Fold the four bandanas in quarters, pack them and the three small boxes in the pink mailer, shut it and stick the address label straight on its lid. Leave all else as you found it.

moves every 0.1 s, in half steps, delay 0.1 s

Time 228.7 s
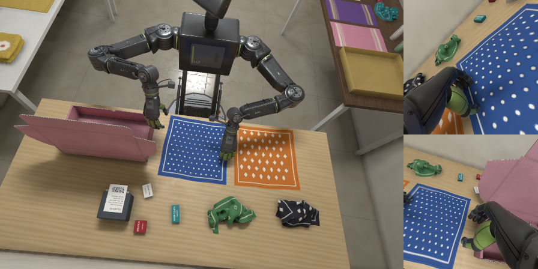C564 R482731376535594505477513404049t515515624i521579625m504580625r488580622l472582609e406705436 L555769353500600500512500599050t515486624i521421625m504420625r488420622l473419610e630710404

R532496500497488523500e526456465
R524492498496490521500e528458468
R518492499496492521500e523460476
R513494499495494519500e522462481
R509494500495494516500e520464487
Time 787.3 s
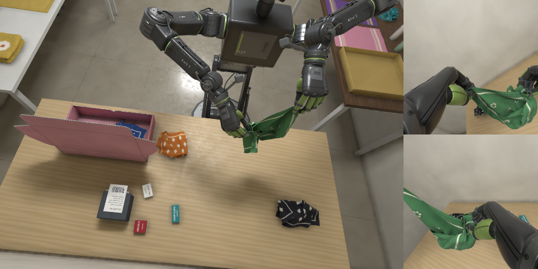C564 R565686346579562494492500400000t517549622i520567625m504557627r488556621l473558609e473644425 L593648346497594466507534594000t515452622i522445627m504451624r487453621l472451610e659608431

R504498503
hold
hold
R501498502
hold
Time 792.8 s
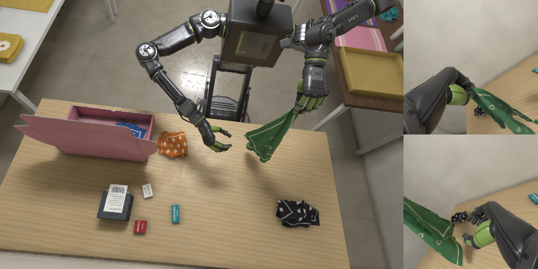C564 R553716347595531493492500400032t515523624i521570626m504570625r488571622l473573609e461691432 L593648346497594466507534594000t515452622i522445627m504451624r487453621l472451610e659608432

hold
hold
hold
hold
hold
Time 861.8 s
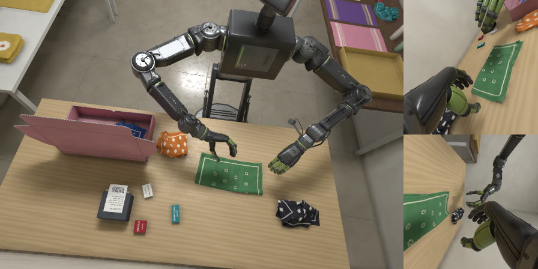C564 R551727332539556427591487539050t515514625i521579625m504579625r487580622l473582609e460680408 L612741330484597485576522560050t515486624i521421625m504420625r487420621l472419609e698695399

R513494454505528488500 L490494478506526494500
R511500457507528492500 L488496479503524494500
R508508461510528494500 L488496479500524491500
R506514465514528497500 L487498480500524491500
R507522471518528499500 L485498481500524491500
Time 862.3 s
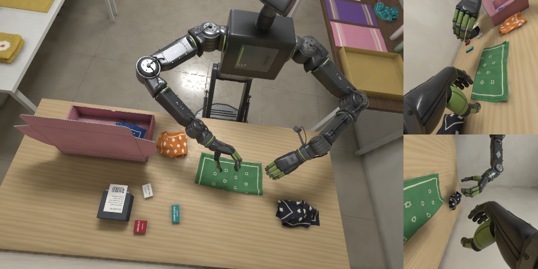C564 R554728318522562424597477509050t515514625i521579625m504579625r487580622l473582609e467677399 L608741323488599493591514539050t515486624i521421625m504420625r487420621l472419609e688695388

R506528478520524503500 L485498481498526492500
R505532488523520503500 L485498481498526492500
R506532499524518505500 L485498481497524490500e458492466
R507534505524514507500 L482498480497524490500
R511536512526510506500 L482500480500524491500
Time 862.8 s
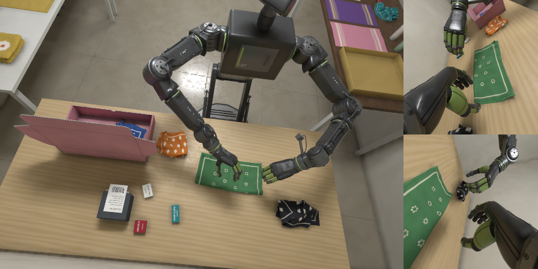C564 R555739315506578437597482486050t515514625i521579625m504579625r487580622l473582609e479664389 L604741317495600493599506516050t515486624i521421625m504420625r487420621l472419609e677694379

R515540519529510507500 L483502482500522491500
R519538526532506508500 L485502485498518492500
R522532531531502506500 L488502491497514495500
R522526536528500505500 L482504496499508498500
R522524540528500505500 L472506499499506498500
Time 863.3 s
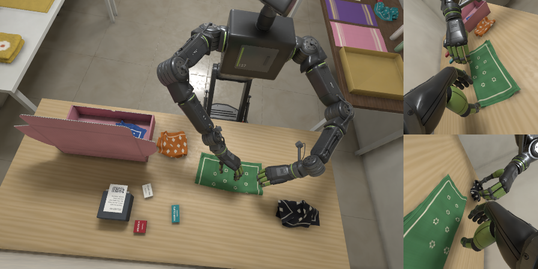C564 R560750323498592462597493478050t515514625i521579625m504579625r487580622l473582609e494656383 L600742313499600493600501500050t515486624i521421625m504420625r487420621l472419609e667694374

R524522544529496502500 L459512500499506498500
R530522550532494500500 L447518500498506501500
R530518550532492500500 L443522500498506501500
R528512546528492501500 L443520500499508498500
R517504531516494500500 L443518500499508498500
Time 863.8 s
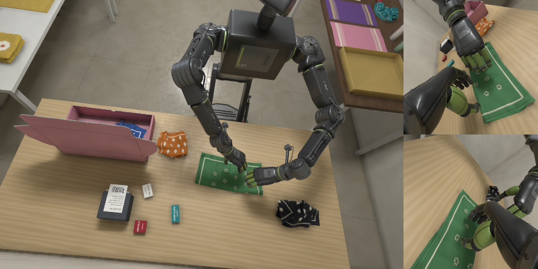C564 R567756337498599489599500483050t515514625i521579625m504579625r487580622l473582609e506653379 L586748312499600493600500494050t515486624i521421625m504420625r487420621l472419609e655696370

L443518500498506501500
R499498503 L443518500498506501500
L444518499497508499500
L444518499497508499500
L447518500498508501500
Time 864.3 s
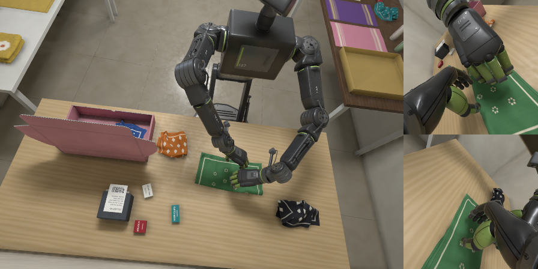C564 R568756338498600491599500484050t515514625i521579625m504579625r487580622l473582609e507653379 L570754311499600492599500487050t515486624i521421625m504420625r487420621l472419609e639699368

L457514501498506501500
L470508500
L487502501
hold
L502496503
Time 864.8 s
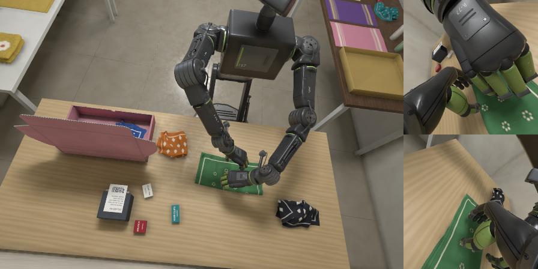C564 R568756338498600491599500484050t515514625i521579625m504579625r487580622l473582609e507653379 L563756311499600492599500484050t515486624i521421625m504420625r487420621l472419609e630699368

hold
hold
R504498503499500498500
R508496502497502495500
R514494501495502491500
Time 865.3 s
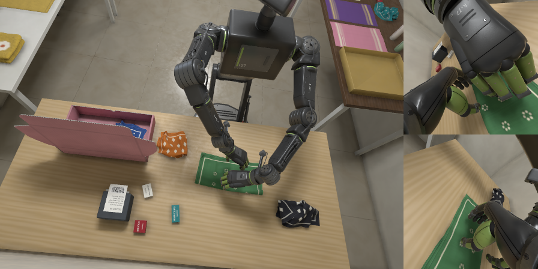C564 R569756338500600490599498483050t515514625i521579625m504579625r487580622l473582609e506653379 L563756311498600491599500484050t515486624i521421625m504420625r487420621l472419609e630699368

R522490499493502488500
R524488498490506485500e479520500
R524486498487508484500e478520501
R520486498486510487500
R513488499488512491500
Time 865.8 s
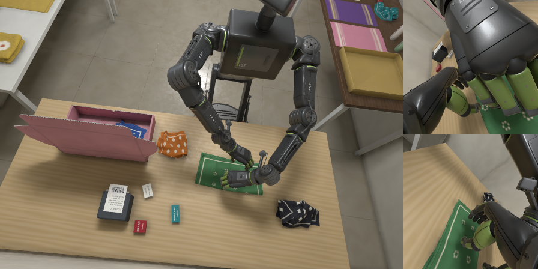C564 R575753337511598482597485479050t515514625i521579625m504579625r487580622l473582609e501657380 L563756311498600491599500484050t515486624i521421625m504420625r487420621l472419609e630699368

R504490500491512496500
R497494506493512499500e468528509
R490498515496510505500e457540513
R482502526503506510500e458538514
R481502536507502512500e467526514
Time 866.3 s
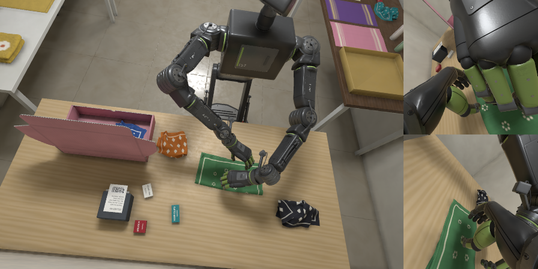C564 R573752339508597475594485469050t515514625i521579625m504579625r487580622l473582609e488667383 L563756311498600491599500484050t515486624i521421625m504420625r487420621l472419609e630699368

R480504543510498513500e469524515
R483502548511492512500e476522514
R485500552513488511500e474516515
R488498552514486508500e478516514
R491496546512486505500e482514512 Le495494498
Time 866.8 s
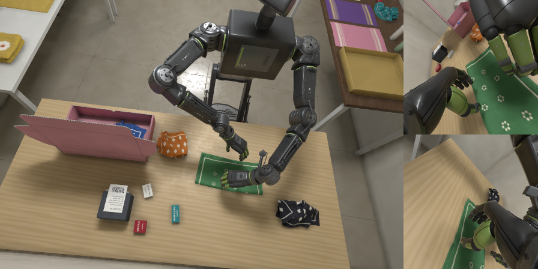C564 R568752351499599485597497476050t515514625i521579625m504579625r487580622l473582609e481673387 L563756310498600491599500484050t515486624i521421625m504420625r487420621l472419609e630699368

R493498541511486503500e487516510
R497492527508490502500e491506505 Le491492500
R497498520505494502500
hold
hold
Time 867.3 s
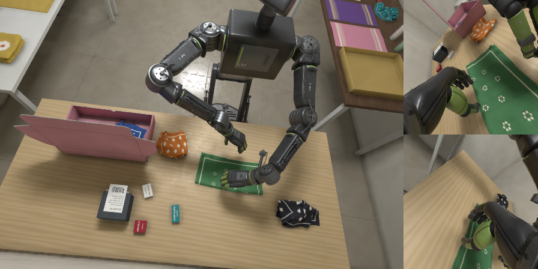C564 R566752358499600491599500484050t515514625i521579625m504579625r487580622l473582609e478675389 L563756311498600491599500484050t515486624i521421625m504420625r487420621l472418609e630699368

hold
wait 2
R503500485
R504502466 L504498503502500499500
R504506450503498501500 L503502501
R503512443 L503504501
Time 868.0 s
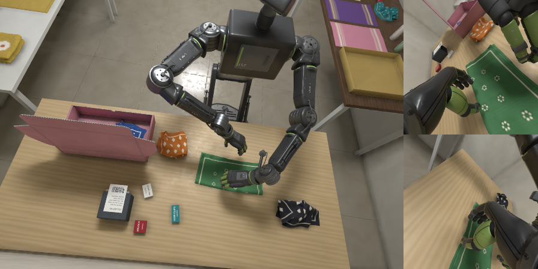C564 R567752354499600491599500484050t515514625i521579625m504579625r487580622l473582609e479676388 L563756311499600492599500484050t515486624i521421625m504420625r487420621l472418609e629698368

R503518448502498499500 L504506503502498499500
R504522459 L504508503503498501500
R504524470503498501500 L502512503503498501500
R501528481 L502514503502498499500
R501534490 L500524504
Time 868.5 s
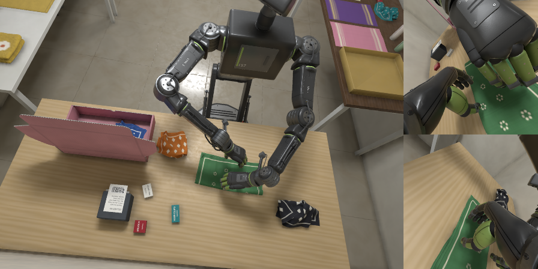C564 R568759341499600495599500486050t515514625i521579625m504579625r487580622l473582609e486685384 L564760310499600494599500486050t515486624i521421625m504420625r487420621l472418609e626700369

R501538497 L502532503
R501532502e511518496 L502530503
R499526503 L502524503500500500500
R502512503 L502512503
hold
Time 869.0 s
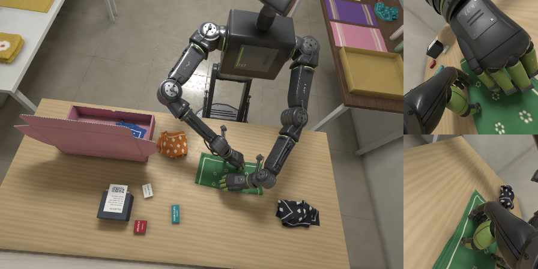C564 R567767339499600495599500486050t515514625i521579625m504579625r487580622l473582609e488690384 L564768310500600495599500486050t515486624i521421625m504420625r487420621l472418609e620702370

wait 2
L503498505
hold
R501500502
R501504502 L502502503
R501506502 L502506503
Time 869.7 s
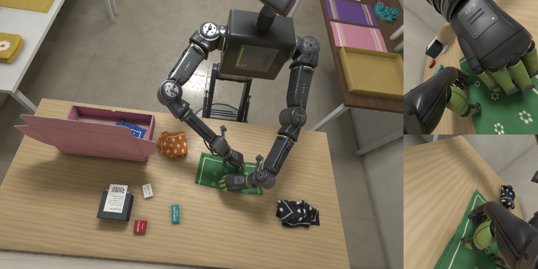C564 R567768340499600494599500486050t515514625i521579625m504579625r487580622l473582609e488690384 L564768310500600495599500486050t515486624i521421625m504420625r487420621l472418609e620702370

R501506502 L501504506
R501506502 L503504505
R501508502 L502506503
L502504503
R498508501 L502506503
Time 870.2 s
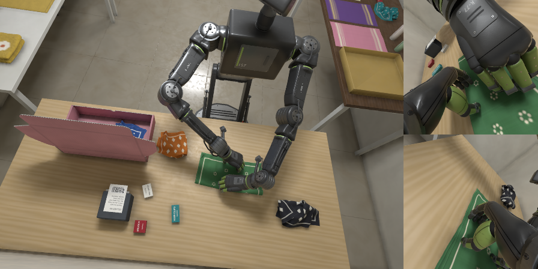C564 R568769339500600494599500486050t515514625i521578625m504579625r487580622l473582609e488691384 L563770310499600495599500486050t515486624i521421625m504421625r487420621l472418609e616701371

L504506503i500499501
Ri499502501 L505506504
hold
hold
Li501497501
R498508501501500502500i500503500
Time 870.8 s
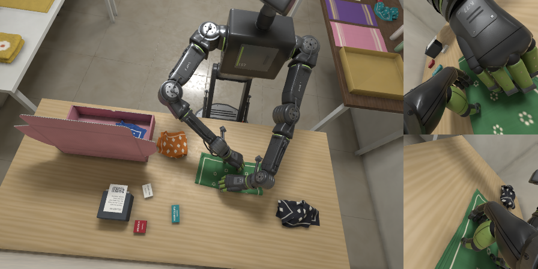C564 R568769339500600494599499486050t515514625i521578626m504579625r487580622l473582609e488692384 L563770310499600495599501486050t515486624i521422625m504421625r487420621l472418609e612700372

L505508504500500500500
L505508504
R499508503i500503500 Li500496500
Rt500501500
hold
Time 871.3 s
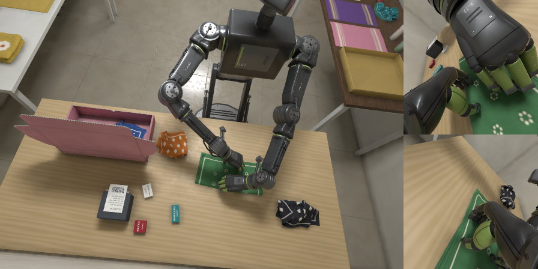C564 R568769339500600494599499486050t515514625i521579625m504579625r487580622l473582609e488692384 L563770310498600495599502486050t515486624i521422626m504421625r487420621l472418609e613701372

R499508503500500500500i500503501
hold
hold
Ri500503500 Li501496500e490500503
hold
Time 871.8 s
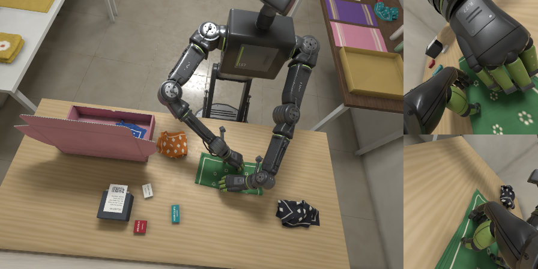C564 R568769339501600494599498486050t515514625i521579626m504579625r487580622l473582609e488692384 L563770310498600495599501486050t515486624i521421625m504421625r487420621l472418609e612700372

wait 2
Rt500501499 Lt499500500
hold
L503506505i500498500
Ri501502500
hold
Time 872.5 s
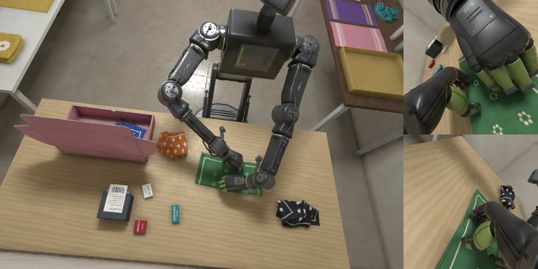C564 R568769339501600494599498486050t515515624i521580625m504579625r487580622l473582609e488692384 L563770310498600495599501486050t515486624i521420625m504421625r487420621l472418609e611700372

Rt500500501
Ri501501501
Li500498501
hold
Rt499500500
Ri500501500 Le512508498
Rt499505500i500495500m500495500r500495500l500494500 Lt500495500i500504500m500505500r500505500l500506500
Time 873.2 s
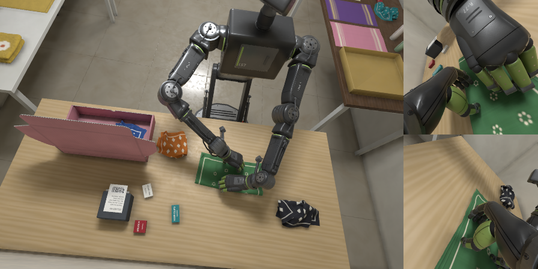C564 R568769339501600494599498486050t515515624i521579626m504579625r487580622l473582609e488692384 L563770310498600495599502486050t515486624i521421626m504421625r487420621l472418609e611700372

Li500505500
Rt500505500i500495500m500495500r500495500l500494500 Lm500505500r500505500l500505500
Rt501505500i500494500m500495500r500495500l500495500 Lt501496500i500505500m500505500r500505500l500505500
Rm500495500r500495500l500494500 Lt501496500i500505500m500505500r500505500l500505500
Rt500505500i500494500m500495500r500495500l500495500 Lt501496500i500506500m500505500r500505500l500505500
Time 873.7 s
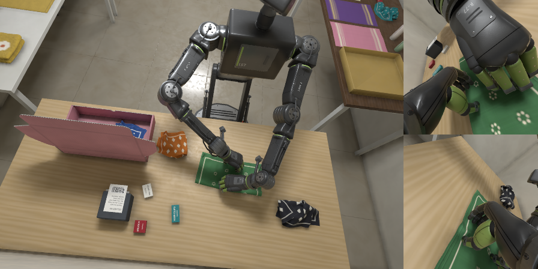C564 R568769339501600494599498486039t515519625i521575626m504571625r487572622l473572609e488692384 L563770310498600495599502486040t515481624i521424626m504429625r488428622l472427609e613700372

Rt500505500i500494500m500495500r500495500l500495500 Lt500496500i500506500m500505500r500505500l500505500
Rt500505500i500494500m500495500r500495500l500495500 L506508503t500495500i500506500m500505500r500505500l500505500
Rt501506500i500493500m500495500r500495500l500495500 Lt500495500i500506500m500505500r500505500l500505500
Rt501506500i500493500m500495500r500495500l500495500 Lt500495500i500507500m500505500r500505500l500505500
Rt501506500i500493500m500495500r500495500l500495500 Lt500495500i500507500m500505500r500505500l500505500
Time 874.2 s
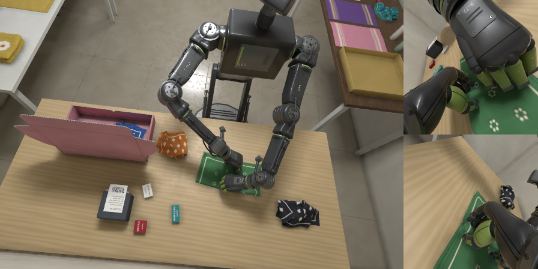C564 R568769339501600494599498486028t515524625i521569626m504565625r487565622l472565609e488692384 L563770310497600495599502486029t515476624i521428626m504436625r488435622l472434609e613700372

Rt500506500i500493500m500495500r500495500l500495500 L508506502t500495500i500503499m500505500r500505500l501505500
Rt500506500i500492500m500495500r500495500l500495500 Lt500495500m500505500r500505500l501505500
Rt500507499i500492499m500494499r500495500l500495500 Lt500495500m500505500r500505500l500505500
Rt500507499i500492499m500494499r500494500l500495500 L505508504t500495500m500505500r500505500l500505500
Rt500506500i500492499m500495500r500494500l500495500 L502506503500500500500t500495500i501499501m500506500r500505500l500505500
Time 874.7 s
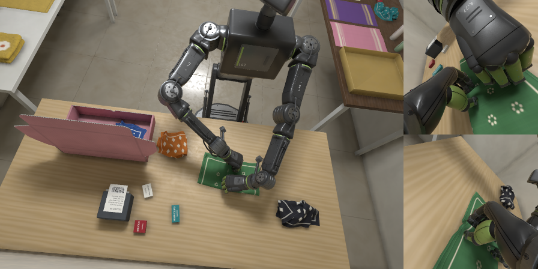C564 R568769339501600494599498486009t515533624i521558626m504556625r487556622l472556609e488692384 L564770310498600495599501486016t515469625i520432625m504443626r487444622l472443609e612700372

Rt500505500m500496500r500494500l500495500 Lt500494500m500506500r500505500l500505500
Rt500505500i500495500m500496500r500494500l500495500 Lt500493499i500499500m500506499r500505500l500505500
Rt500507500i500494500m500495500r500495500l500496500 Lt500497499m500507499r500505500l500505500
Rt500507499m500495500 Lt500492498i500503499m500503498r500498500l500497500
Rt501506498m500498499 L503506505t501488497i500506499m500503498
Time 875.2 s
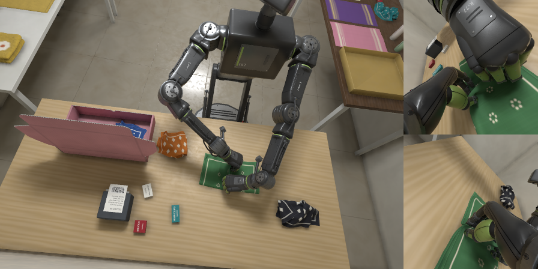C564 R568769339501600494599498486001t514536626i521552626m504551626r487548622l472550609e488692384 L563770310498600495599501486013t515469625i521432625m504448626r487450622l472449609e612700372

Rt501512496i500493497m500496498 Lt501485496i500507499m501503498
Rt502517495i499491497m500495498
hold
R496508505
L503506505
hold
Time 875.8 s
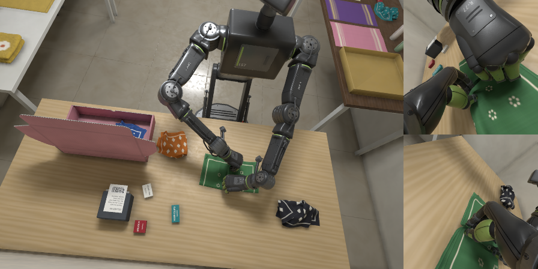C564 R568769339501600494599498486000t514536626i521551626m503551626r487547622l472549609e488692384 L563770310498600495599501486006t517464624i521438624m504447626r487447622l472445609e612700372

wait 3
R497510504
hold
hold
R497508504t502522493i499489496m501494497 Lt500484494i500503499m500506497
R497506504t503526490i499487495m501493496 L503504505t500480492i500505498m500507497
Rt503527490
R500504504m501492496 L505500504i500504499
hold
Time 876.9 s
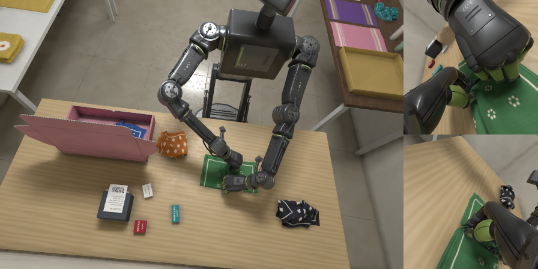C564 R568769339501600494599499486000t514536626i521551626m503551626r487547622l472549609e488692384 L563770310498600495599501486000t518458622i521440623m504449625r487447622l472445609e612700372

R500502504
hold
hold
hold
hold
R500500504 L505496504
